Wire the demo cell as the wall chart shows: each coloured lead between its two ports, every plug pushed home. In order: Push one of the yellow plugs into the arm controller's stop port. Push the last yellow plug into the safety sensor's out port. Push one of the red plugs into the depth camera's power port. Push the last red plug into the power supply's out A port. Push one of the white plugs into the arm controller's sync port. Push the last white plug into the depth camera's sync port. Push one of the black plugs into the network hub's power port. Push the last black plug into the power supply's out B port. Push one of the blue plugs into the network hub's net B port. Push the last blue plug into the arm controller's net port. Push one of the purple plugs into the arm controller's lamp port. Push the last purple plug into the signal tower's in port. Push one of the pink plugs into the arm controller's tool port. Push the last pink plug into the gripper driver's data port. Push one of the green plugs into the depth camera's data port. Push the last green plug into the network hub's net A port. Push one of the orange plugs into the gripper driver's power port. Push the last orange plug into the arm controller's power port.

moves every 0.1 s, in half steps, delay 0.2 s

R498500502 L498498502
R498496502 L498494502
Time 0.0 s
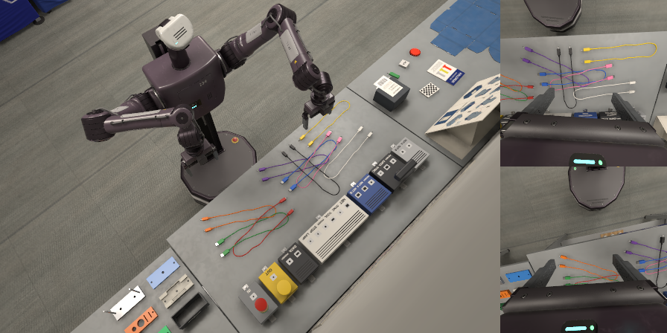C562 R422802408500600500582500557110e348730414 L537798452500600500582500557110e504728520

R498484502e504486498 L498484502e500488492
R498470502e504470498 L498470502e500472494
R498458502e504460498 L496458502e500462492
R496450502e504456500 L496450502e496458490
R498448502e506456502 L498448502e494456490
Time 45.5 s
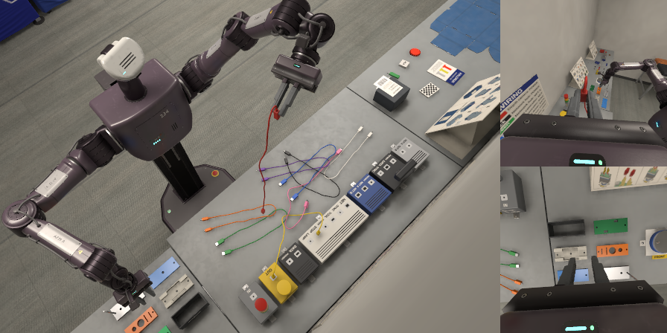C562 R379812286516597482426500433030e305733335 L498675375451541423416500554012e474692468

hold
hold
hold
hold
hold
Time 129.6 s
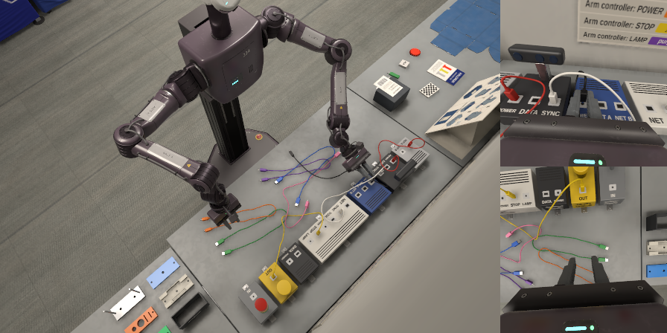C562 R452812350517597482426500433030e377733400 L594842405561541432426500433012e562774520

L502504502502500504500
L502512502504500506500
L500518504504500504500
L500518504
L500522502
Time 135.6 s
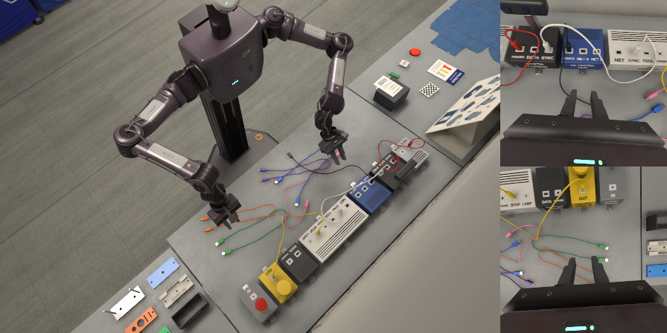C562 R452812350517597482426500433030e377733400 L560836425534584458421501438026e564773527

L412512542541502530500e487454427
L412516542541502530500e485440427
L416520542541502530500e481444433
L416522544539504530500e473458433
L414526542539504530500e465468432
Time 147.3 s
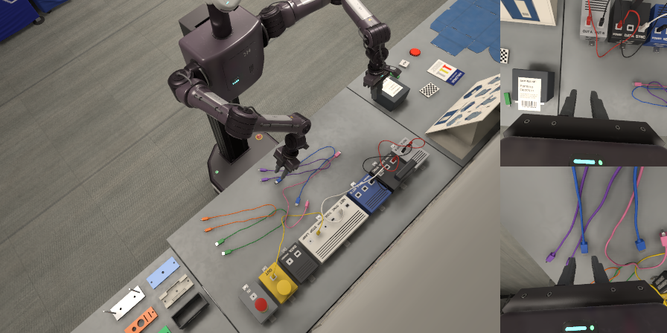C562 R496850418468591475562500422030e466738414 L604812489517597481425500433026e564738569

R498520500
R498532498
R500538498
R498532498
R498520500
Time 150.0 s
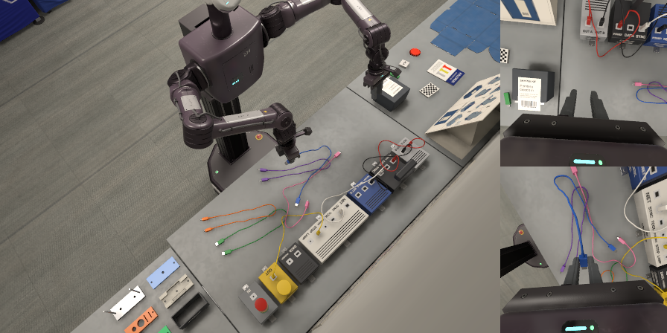C562 R510815420514599501540496408015e435723398 L604812489517597481426500433026e564738570

R522380505514516465500
R518380503512516466500e438486499
R514378503509516470500e446484504
R510376504507514472500e454486506
R506378504507512472500e458486508
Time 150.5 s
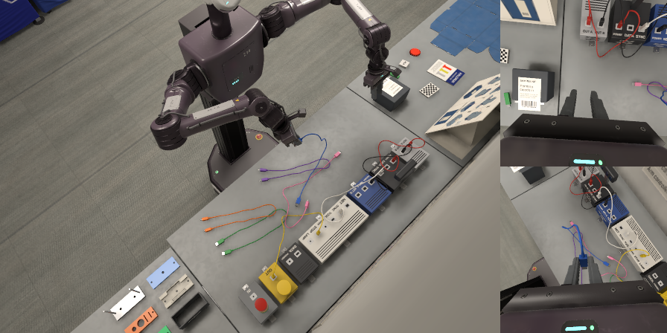C562 R517781421546588508523496403015e414718396 L604812489517597481426500433026e564738569

R504376502505512474500
R500374500503512476500
R496374500503512476500
R494372500503512478500
R492370498501512480500e483470519
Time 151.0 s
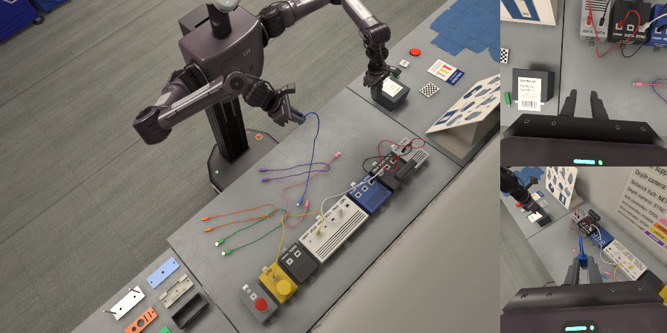C562 R519747422567574504510497401015e402713398 L605812489517597481426500433026e564738569

R492372500499510480500e487466521
R492374502501510478500e493470522
R492374500501512478500
R492372500501512480500
R492372500501512480500
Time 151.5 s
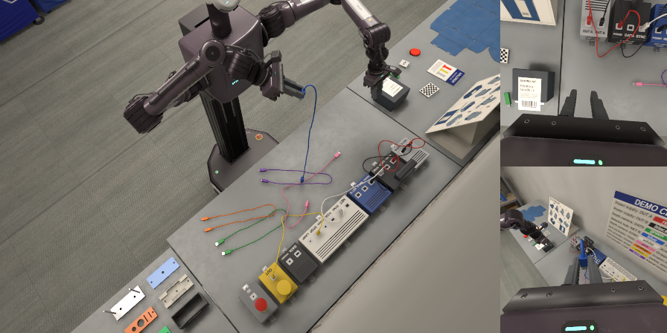C562 R517711422581559497498498400015e397706404 L605812489517597481426500433026e564738569

R492380500501512480500
R492388500499510480500e505466528
R494416500499508486500
R494448500500506490500
R496476500
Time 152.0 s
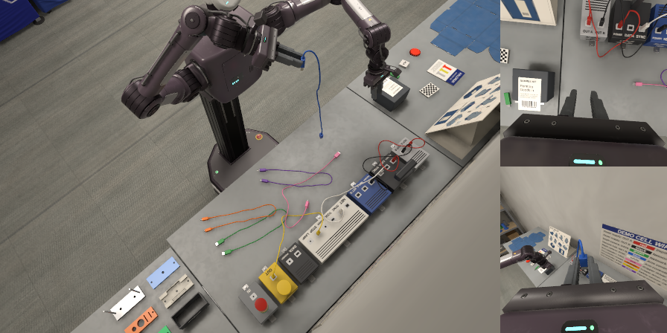C562 R516679421589544489488499401015e399696411 L605812489517597481426500433026e564738569

R496492500
hold
hold
hold
hold
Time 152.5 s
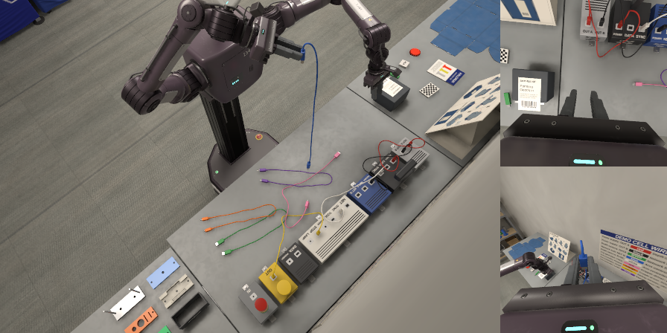C562 R516674421590541487486500401015e399694413 L605812489517597481426500433026e564738569

hold
R494500500
hold
hold
hold
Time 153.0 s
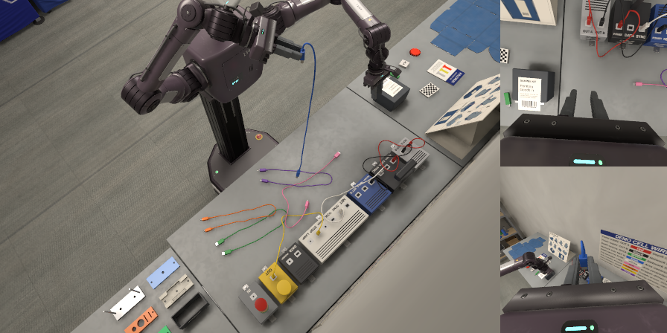C562 R516674421590541487486500401015e399694413 L605812489517597481426500433026e564738569

hold
hold
hold
hold
hold
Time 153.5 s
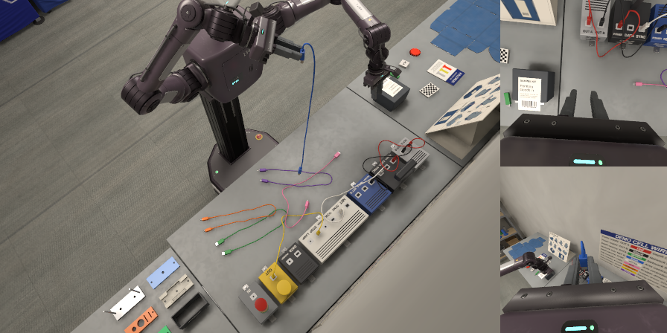C562 R516674421590541487486500401015e399694413 L605812489517597481426500433026e564738569

hold
hold
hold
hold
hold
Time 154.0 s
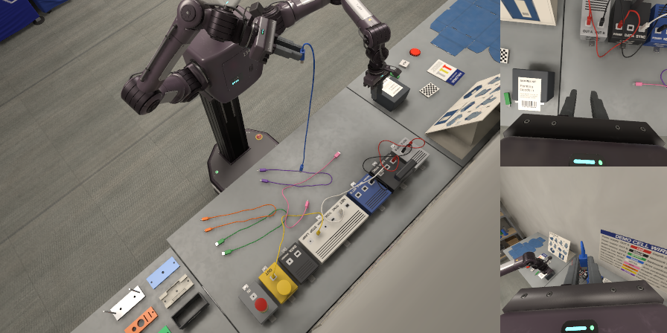C562 R516674421590541487486500401015e399694413 L605812489517597481426500433026e564738569

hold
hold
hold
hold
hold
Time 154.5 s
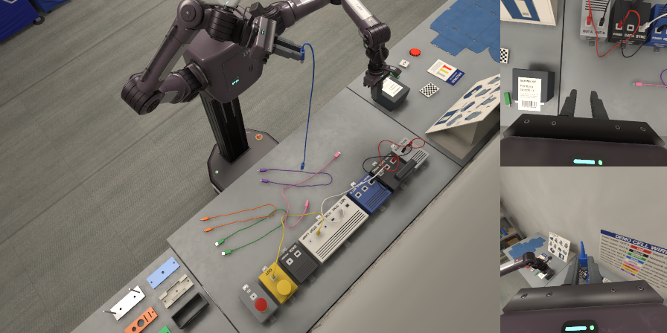C562 R516674421590541487486500401015e399694413 L605812489517597481426500433026e564738569

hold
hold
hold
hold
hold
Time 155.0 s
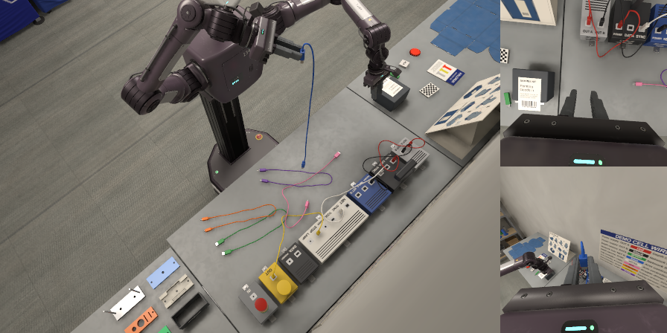C562 R516674421590541487486500401015e399694413 L605812489517597481426500433026e564738569

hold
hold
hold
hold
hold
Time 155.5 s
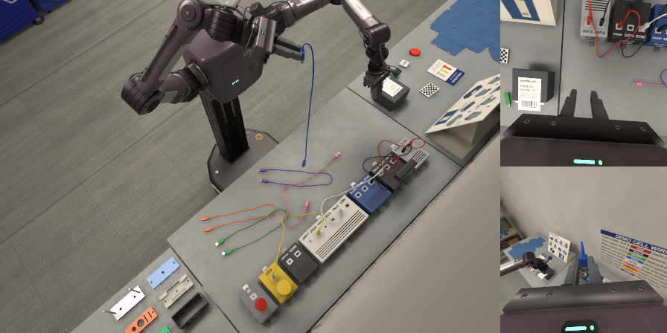C562 R516674421590541487486500401015e399694413 L605812489517597481426500433026e564738569

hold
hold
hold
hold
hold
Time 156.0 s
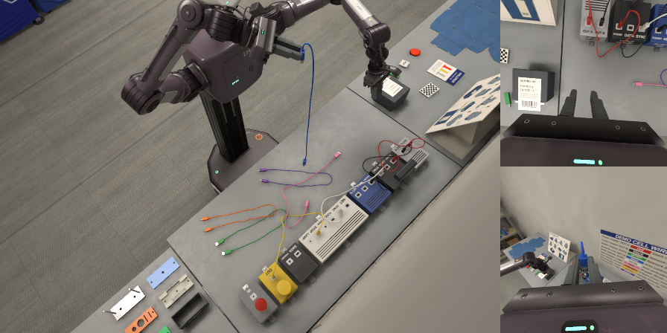C562 R516674421590541487486500401015e399694413 L605812489517597481426500433026e564738569

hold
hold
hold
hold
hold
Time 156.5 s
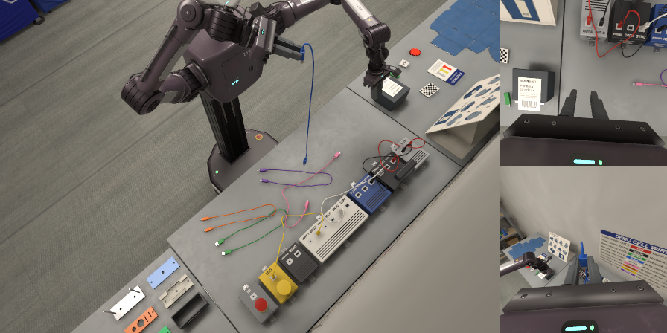C562 R516674421590541487486500401015e399694413 L605812489517597481426500433026e564738569

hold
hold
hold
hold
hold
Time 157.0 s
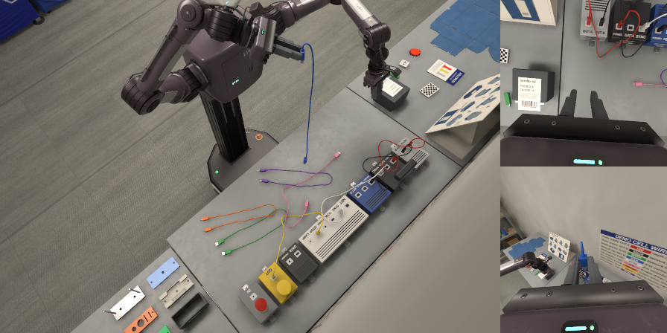C562 R516674421590541487486500401015e399694413 L605812489517597481426500433026e564738569

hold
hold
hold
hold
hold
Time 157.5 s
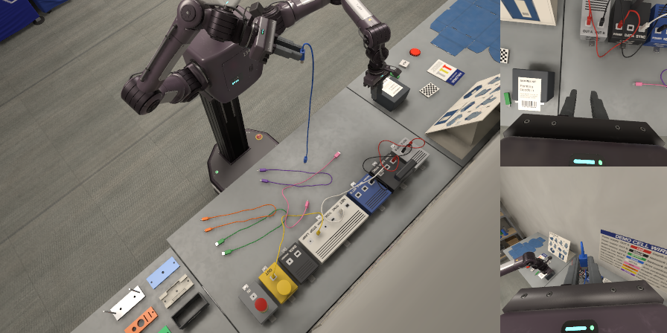C562 R516674421590541487486500401015e399694413 L605812489517597481426500433026e564738569

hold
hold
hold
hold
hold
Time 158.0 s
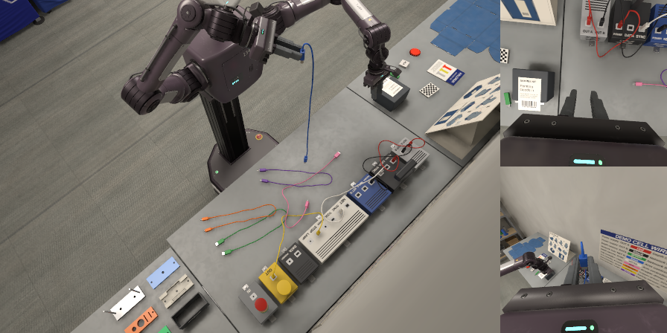C562 R516674421590541487486500401015e399694413 L605812489517597481426500433026e564738569

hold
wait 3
Re514506491
Re521510485
R496500500e521510487
R494504506
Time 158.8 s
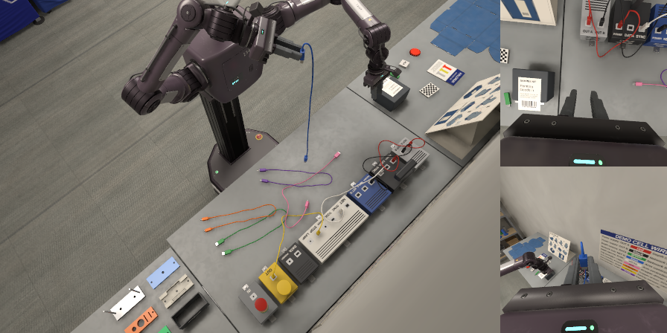C562 R516674422590541487486500401015e400695412 L605812489517597481426500433026e564738569

R489512516500504500500
R483524529500506500500
R480534539500508500500e478498507
R480540541500510500500e478494509
R480542543500510500500e490496506
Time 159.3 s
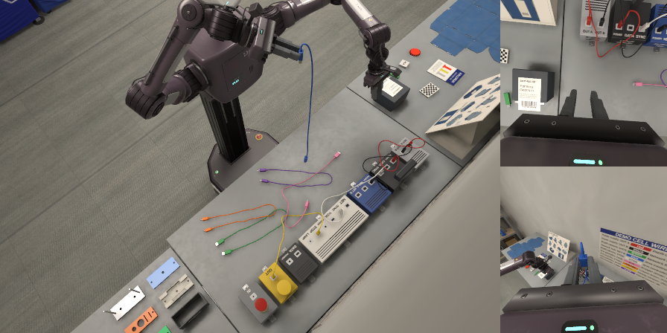C562 R514678425590541485484500401015e401696410 L605812489517597481426500433026e564738569

R480544545500510500500
R480546543500510500500
R480544545500510500500
R480544545500510500500
R482548541500510500500
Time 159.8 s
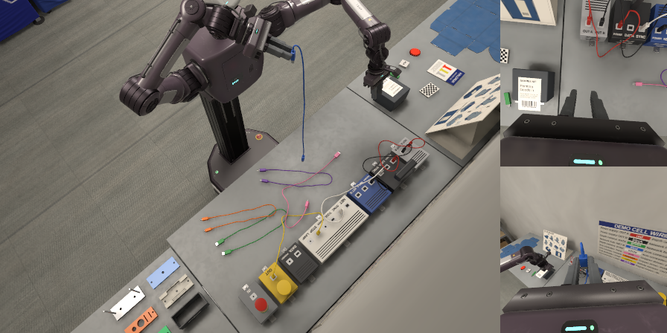C562 R510690437588541476474500403015e397695413 L605812489517597481426500433026e564738569

R484552535500508500500
R489562526500506500500
R493570514500506502500
R500580504500504502500
R504588498500504500500
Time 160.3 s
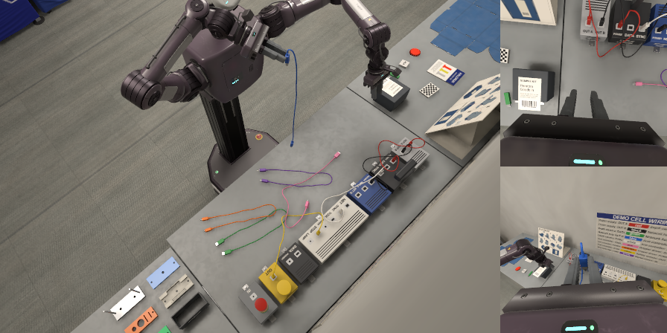C562 R507705447586540469466500406015e400692415 L605812489517597481426500433026e564738569

R506594494
R512596491500504500500
R521600483500506500500
R527602479500508500500e564506495
R533606473500508500500e580512500 L498498500
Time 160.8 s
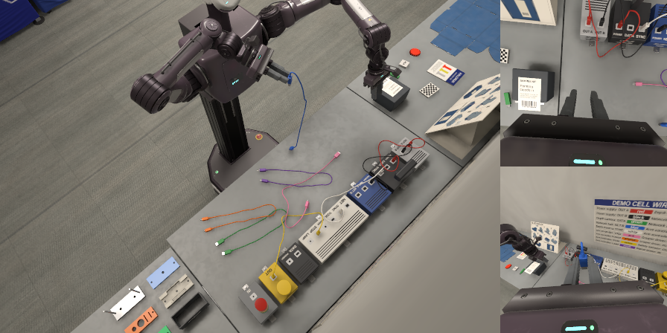C562 R509729446584541465462500407015e408693412 L604812489517597481426500433026e564738569

R539610472500510500500
R541612472500510500500e591502522
R541612472500510500500e584478556
R539606470500512498500e592494554
R540606468500512500500e599532531
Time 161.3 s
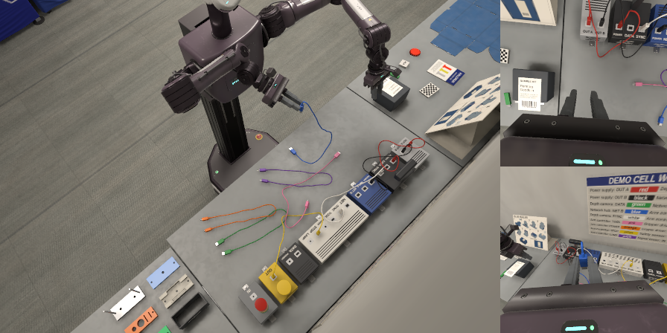C562 R520760439581542459455500411015e430695414 L605812489517597481426500433026e564738569

R542610466500512500500e599560515
R544612466500512500500e592578504
R541610468500510500500e580590500
R541608470500510500500
R543604468500510500500e552592496
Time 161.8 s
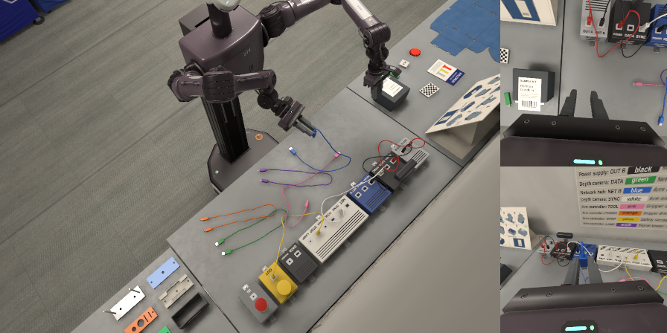C562 R533791430576541450445500416015e456704422 L605812489517597481426500433026e564738569

R548598464500510500500e531606475
R556582454500510500500e517592475
R563564443500510500500e507572482
R573542433502508500500e503556486
R581528426502508500500e500552490
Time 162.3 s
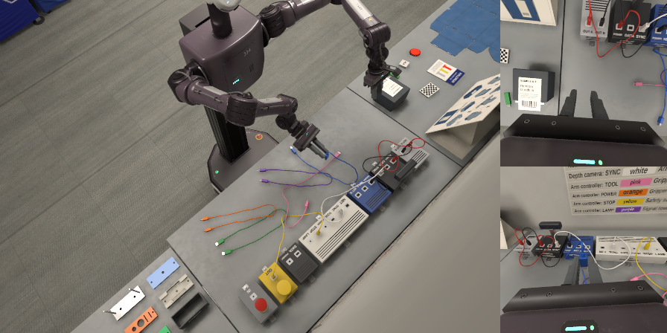C562 R547819420571541442437499422015e468730419 L605812489517597481426500433026e564738569

R583518426500508498500e504560494
R577518425500508498500e506566502
R565528431500510500500e511574515
R553534444500510500500e511584525
R532538461500508500500e509574526
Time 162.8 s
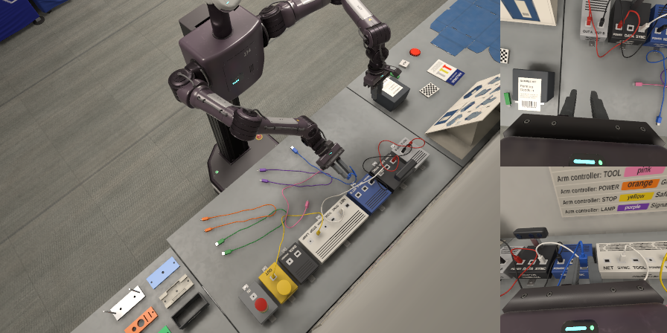C562 R568829401565541436430500428015e469747417 L605812489517597481426500433026e564738569

R513536477500504498500e507556524
R505524488e501538516
R498514494500500500500e500526510
R496506498
R496504500
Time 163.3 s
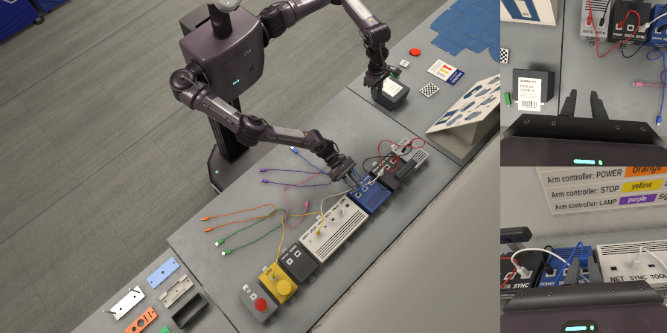C562 R577839392561541432426500433015e471763422 L605812489517597481426500433026e564738569

hold
hold
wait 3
R496496498
hold
hold
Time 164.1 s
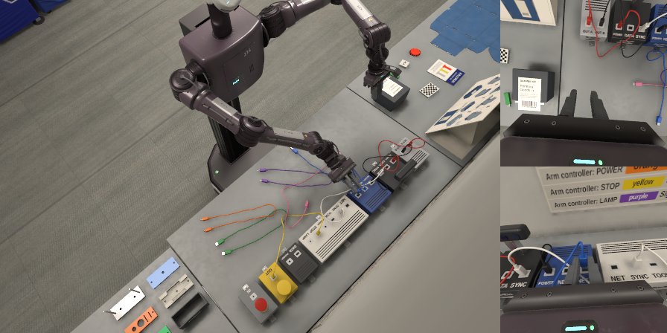C562 R577841392561541432426500433015e471765423 L605812489517597481426500433026e564738569

hold
R500502498502502500500
R502508496504502502500
R500512500
R496512500
R496514500e498524510
